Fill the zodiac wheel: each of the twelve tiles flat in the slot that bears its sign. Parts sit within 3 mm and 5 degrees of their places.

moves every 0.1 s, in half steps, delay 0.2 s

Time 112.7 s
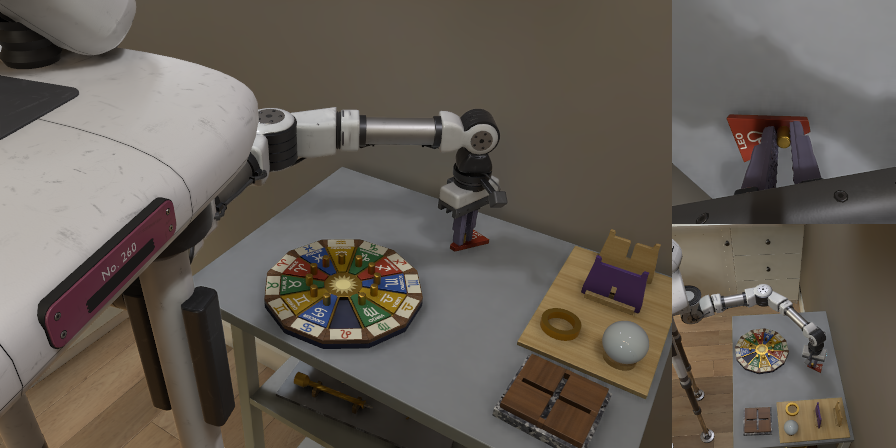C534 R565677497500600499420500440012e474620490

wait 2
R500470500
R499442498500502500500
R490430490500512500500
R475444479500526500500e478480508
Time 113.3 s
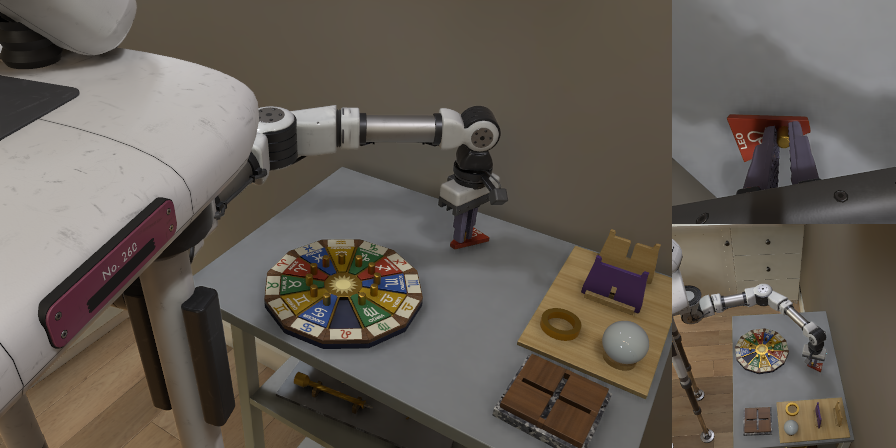C534 R565674497501600499420500440012e474619490

R457464463500546500500
R440478448500562500500
R427486436498578501500
R421490428498586501500
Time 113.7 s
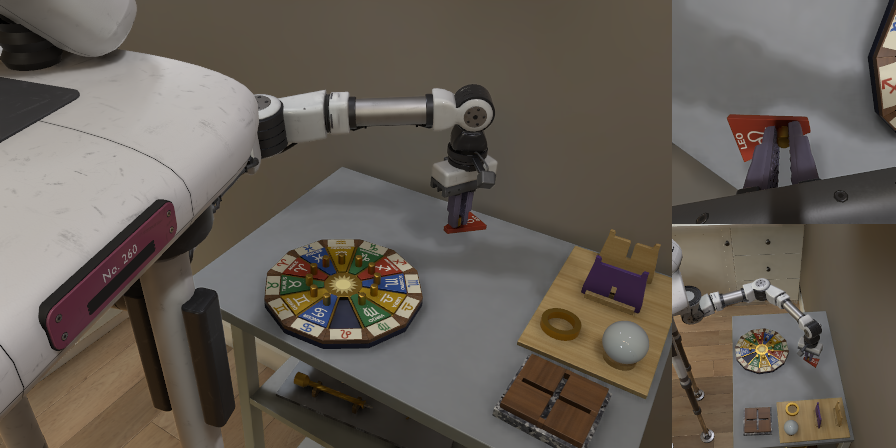C534 R559664492501600500408501460012e470614491

R417494423498590501500
R417496423498592501500
R415498425498592501500
R415502425498592501500
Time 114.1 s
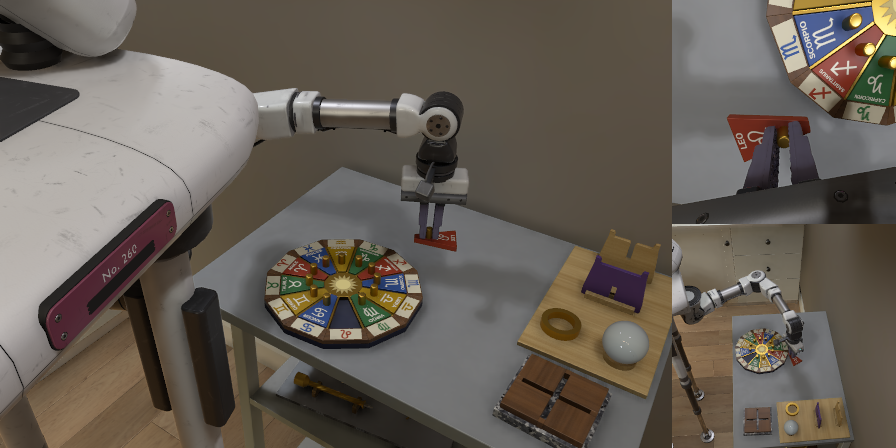C534 R543661478501600500402501518012e456613495

R415504425498590501500
R417506423498590501500e453524505
R417508423498592501500e457530504
R419512426500590503500e461522503
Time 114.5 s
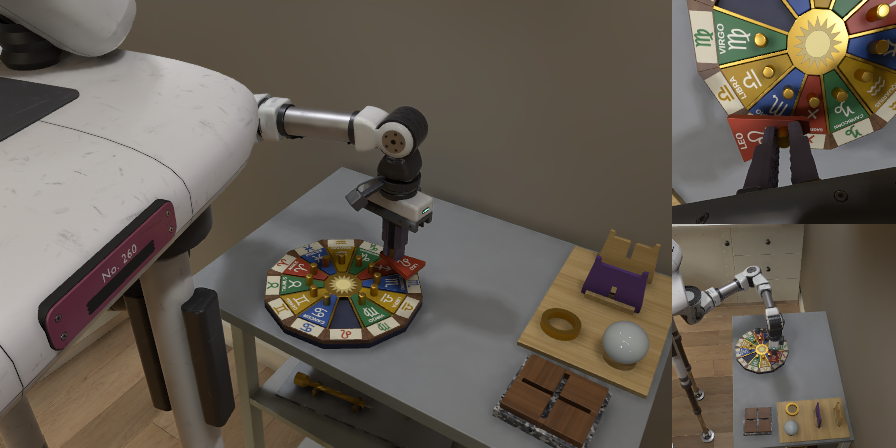C534 R526662464501600500431501573012e443615497

R429512439500576500500e462492498
R445510452498558501500e469478497
R465508469498538501500e482484497
R481506480498522501500
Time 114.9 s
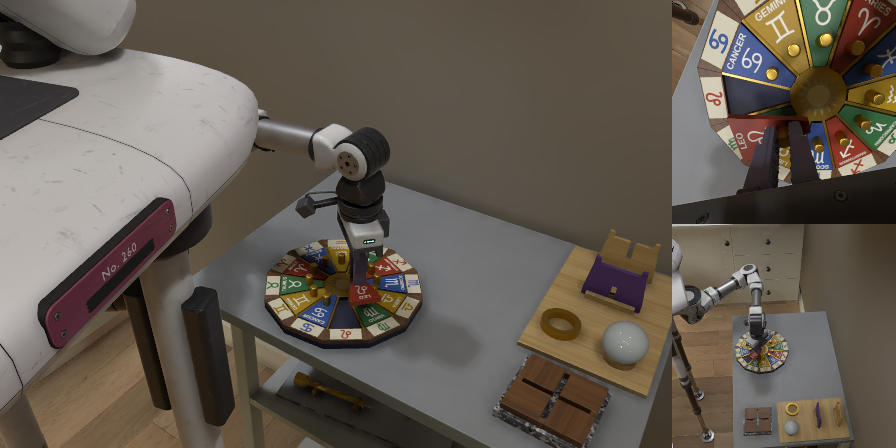C534 R511664451501600501481499598012e435618498

R491504492500512500500
R496500495
R499500498
hold
